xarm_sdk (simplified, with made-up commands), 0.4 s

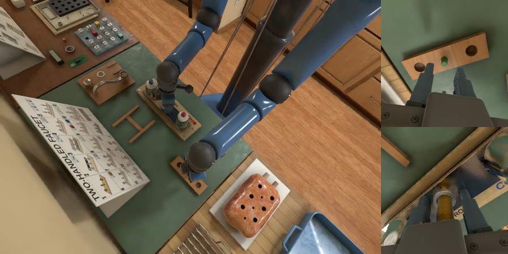R 500 -80 926, -1 0 -100, -50 -87 0, 50. L 629 206 955, 0 0 -100, -50 -86 0, 34. Base. Camera 806 243 1702, -37 -21 -91, -71 69 13
right.set_servo_cartesian([499.7, -79.9, 926.1, 179.7, 0.2, -30.1])
right.set_gripper_position(448)
left.set_servo_cartesian([628.5, 205.6, 955.1, 179.9, 0.1, -30.1])
left.set_gripper_position(311)
base.move(0.0, 0.0, 0.0)

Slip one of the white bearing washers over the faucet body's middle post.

right.set_servo_cartesian([499.8, -79.8, 926.0, 179.7, 0.3, -30.1])
right.set_gripper_position(449)
left.set_servo_cartesian([627.9, 206.1, 931.7, 179.9, 0.1, -30.1])
base.move(-0.1, 0.1, 0.0)
